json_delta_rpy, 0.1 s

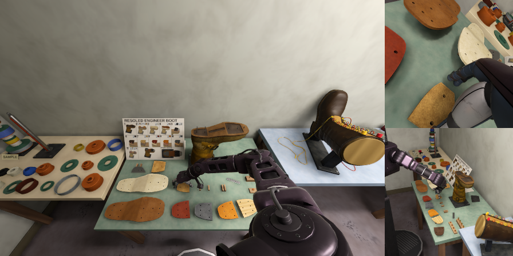R 441 -166 36, 0 0 -100, 50 87 0, 81, tips 13 -9 104, 20 87 105, 5 88 105, -8 34 55, -18 33 50. Base. Camera 124 -45 754, 66 -38 -65, -50 -87 0

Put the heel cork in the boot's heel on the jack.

{"arm": {"position": {"x": 0.8, "y": 0.4, "z": -4.7}}}
